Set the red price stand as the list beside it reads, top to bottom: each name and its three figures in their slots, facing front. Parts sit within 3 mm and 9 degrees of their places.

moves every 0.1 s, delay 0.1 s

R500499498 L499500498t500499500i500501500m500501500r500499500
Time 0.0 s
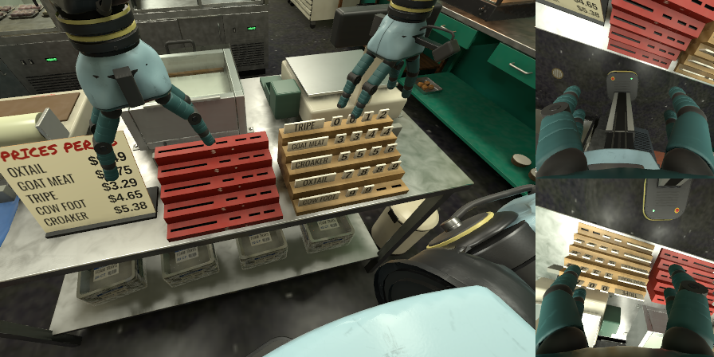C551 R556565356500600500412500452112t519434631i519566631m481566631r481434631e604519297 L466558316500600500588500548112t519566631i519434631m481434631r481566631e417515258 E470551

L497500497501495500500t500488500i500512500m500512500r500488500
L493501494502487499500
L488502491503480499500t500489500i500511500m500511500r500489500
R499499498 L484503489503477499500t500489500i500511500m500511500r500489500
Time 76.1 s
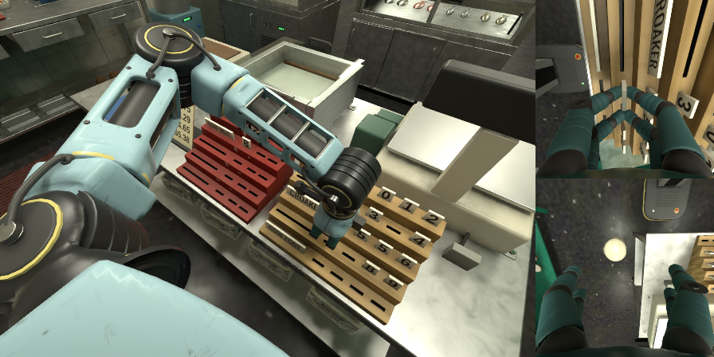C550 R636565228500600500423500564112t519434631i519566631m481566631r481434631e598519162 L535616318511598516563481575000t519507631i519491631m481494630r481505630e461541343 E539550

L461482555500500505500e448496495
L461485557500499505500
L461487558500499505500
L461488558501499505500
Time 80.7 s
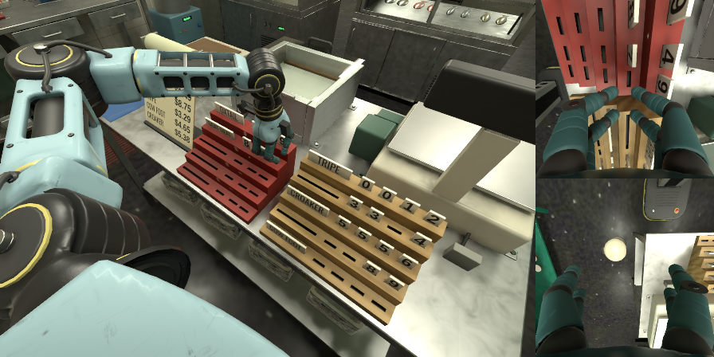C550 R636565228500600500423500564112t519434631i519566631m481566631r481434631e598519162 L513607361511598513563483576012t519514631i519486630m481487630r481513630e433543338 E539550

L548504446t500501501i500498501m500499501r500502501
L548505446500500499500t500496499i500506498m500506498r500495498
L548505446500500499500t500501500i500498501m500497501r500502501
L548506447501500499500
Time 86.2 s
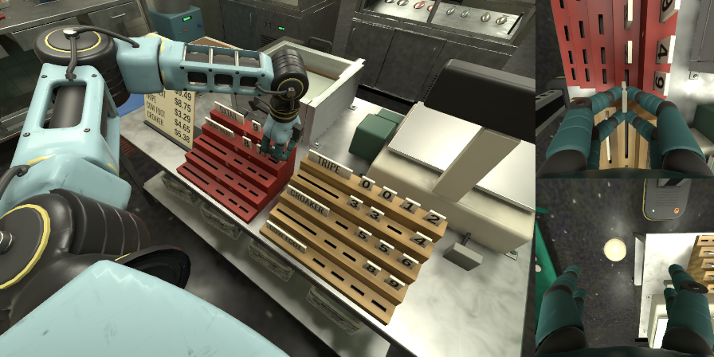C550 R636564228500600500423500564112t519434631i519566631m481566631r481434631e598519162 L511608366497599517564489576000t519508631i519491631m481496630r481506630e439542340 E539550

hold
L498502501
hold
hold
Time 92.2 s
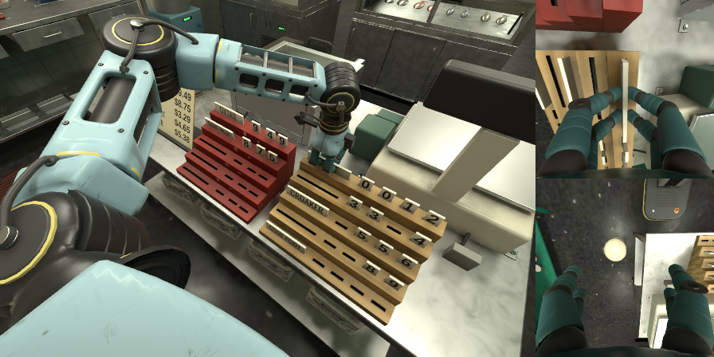C550 R636565228500600500423500564112t519434631i519566631m481566631r481434631e598519162 L542608357513598516563479575001t519508630i519491630m481491630r481508631e459540343 E539550

L489466496
L478465497
L462471504499500501500
L448480512499500502500
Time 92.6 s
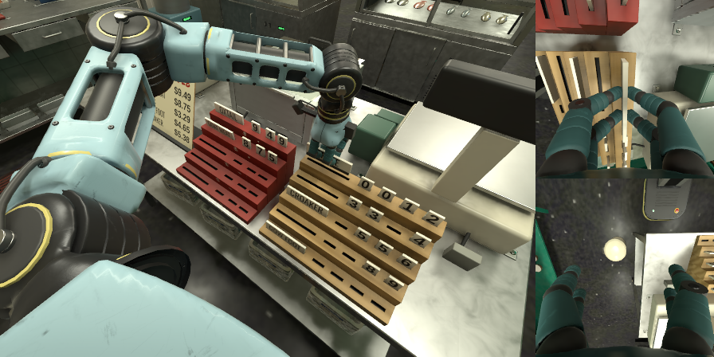C550 R636565228500600500423500564112t519434631i519566631m481566631r481434631e598519162 L539600356514598516562479575000t519508630i519491630m481491630r481508631e455537342 E539550

L438492521
L434502526499500503500
L433509529e451514485
L434512530499500503500e454515483
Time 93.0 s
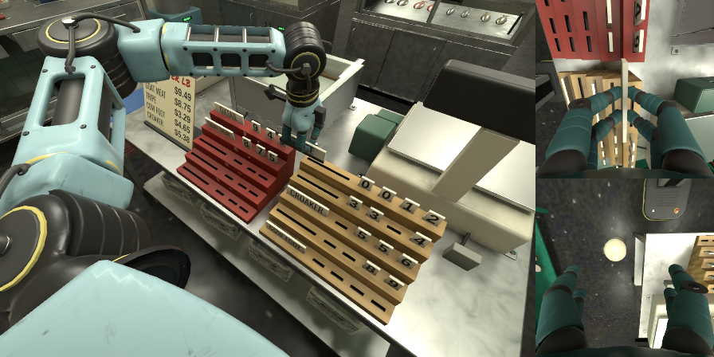C550 R636565228500600500423500564112t519434631i519566631m481566631r481434631e598519162 L520596363512598515563480575000t519508630i519491630m481491630r481508631e436540339 E539550

L434513531499500503500e458517482
L434514531e462517481
L433515531499500503500
L433515531
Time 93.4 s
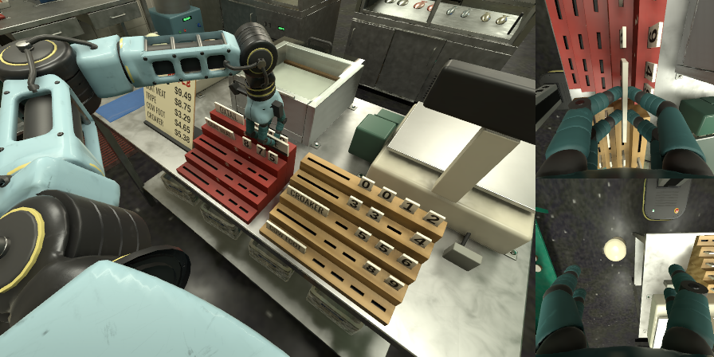C550 R636565228500600500423500564112t519434631i519566631m481566631r481434631e598519162 L502599372510598515563482575000t519508630i519491630m481491630r481508631e426544334 E539550

L433514531499499503500
L434515531
L435517531499499503500
L438520531
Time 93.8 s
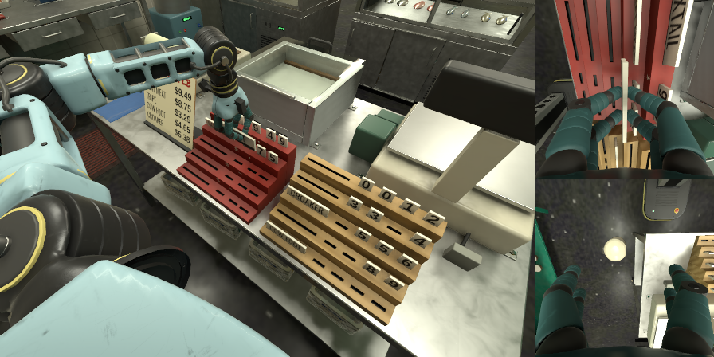C550 R636565228500600500423500564112t519434631i519566631m481566631r481434631e598519162 L479605384508599513563485576000t519508630i519491630m481491630r481508631e415550327 E539550

L446525529
L456528526500500502500
L471527519500500502500
L484523513
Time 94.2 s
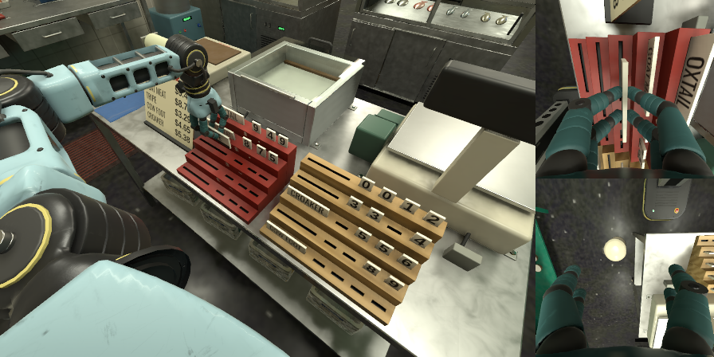C550 R636565228500600500423500564112t519434631i519566631m481566631r481434631e598519162 L465612392506599512564487576000t519508630i519491630m481491630r481508631e414552326 E539550

L494515506
L498508502
hold
hold
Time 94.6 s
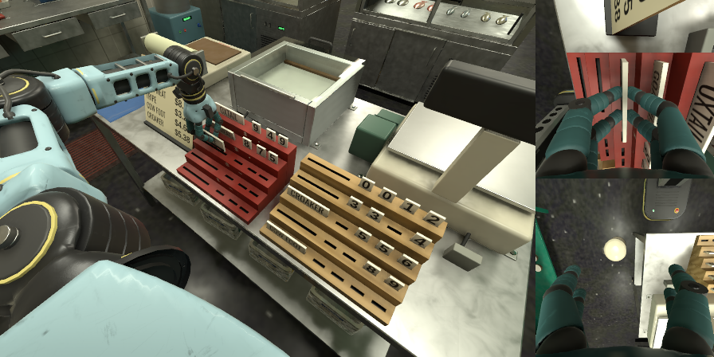C550 R636565228500600500423500564112t519434631i519566631m481566631r481434631e598519162 L461618396505599512564488576000t519508630i519491630m481491630r481508631e415552327 E539550

hold
hold
hold
hold
L500499499
L501499499
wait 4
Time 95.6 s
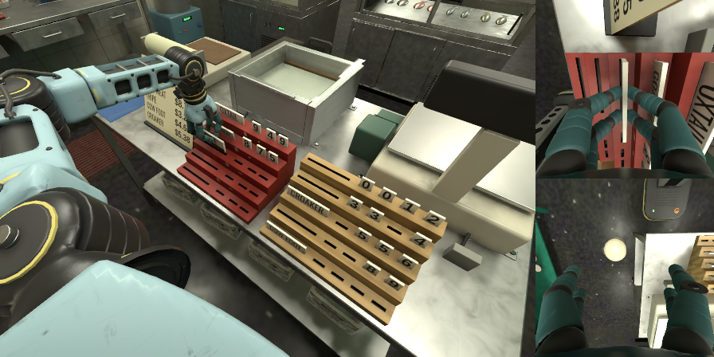C550 R636565228500600500423500564112t519434631i519566631m481566631r481434631e598519162 L461618396505599512564488576000t519508630i519491630m481491630r481508631e415552327 E539550

L499501498
L499503497501500500500
L499505497
L499506497501500499500
L500506497
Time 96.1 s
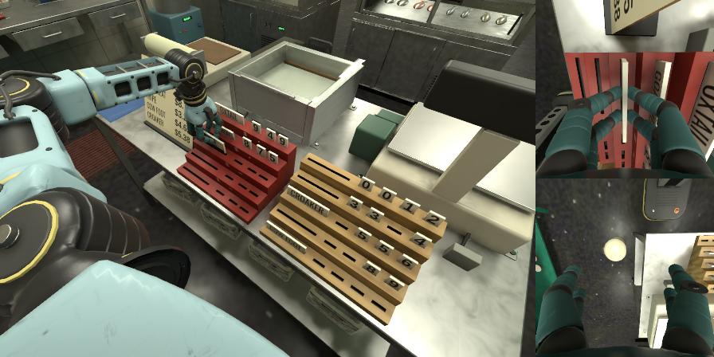C550 R636565228500600500423500564112t519434631i519566631m481566631r481434631e598519162 L461619395505599513564487576000t519508630i519491630m481491630r481508631e414552326 E539550

L501507498
L501507498499500498500
L500507499499500497500
L499507499t500490495i500518491m500518490
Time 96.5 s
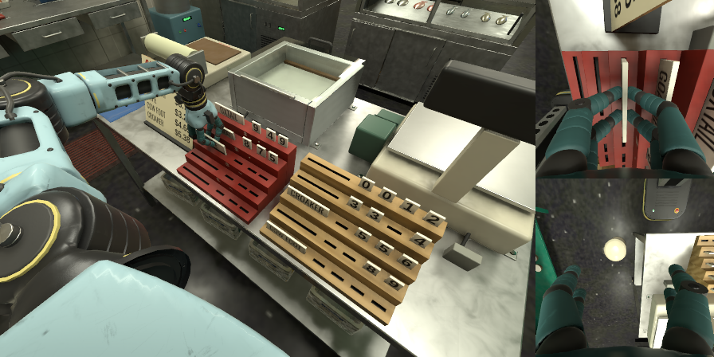C550 R636565228500600500423500564112t519434631i519566631m481566631r481434631e598519162 L461622395507599512563486576000t519508630i519491630m481491630r481508631e414552326 E539550

L498506500500501497500
L498504499
hold
L499500499500500499500
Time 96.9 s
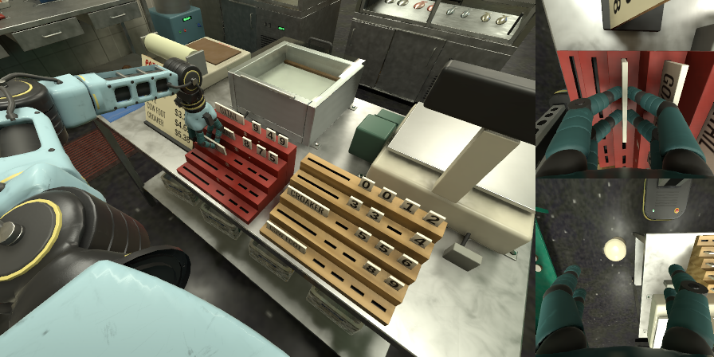C550 R636565228500600500423500564112t519434631i519566631m481566631r481434631e598519162 L461624395509599512564485576000t519508630i519491630m481491630r481508631e414553326 E539550

hold
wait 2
Lt500493497i500513494m500513493r500487493
L500499498501500499500t500498499i500504498m500504498r500496498
L499498498504500497500t500501500i500499500m500499500r500501500
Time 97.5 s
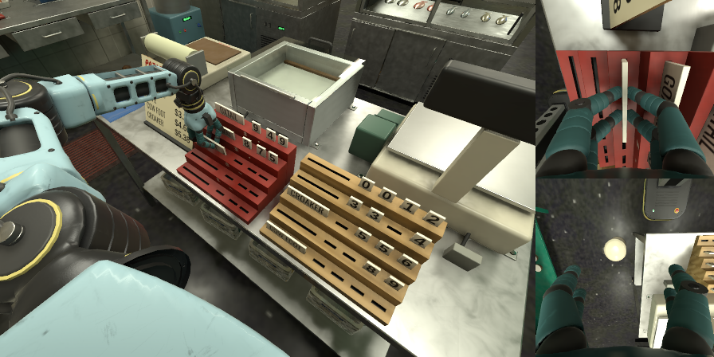C550 R636565228500600500423500564112t519434631i519566631m481566631r481434631e598519162 L461624395510599512563485576001t519508630i519491630m481491630r481508631e414553326 E539550

L499495497506500496500t500503500i500497500m500497500r500503500
L498489497505500496500t500505500i500495500m500495500r500506500
L500483496t500507500i500494500m500494500r500507500
L507478489t500505500i500496500m500496500
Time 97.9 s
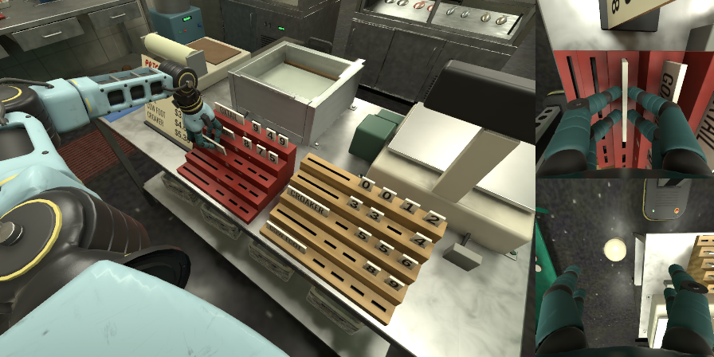C550 R636565228500600500423500564112t519434631i519566631m481566631r481434631e598519162 L461622395514598517563478575009t519512630i519487631m481487630r481512631e411553323 E539550

L516475481r500503500
L532476470
L546480463t500497500i500503500m500503500r500497500
L556485459t500498500i500505499m500504499r500495499
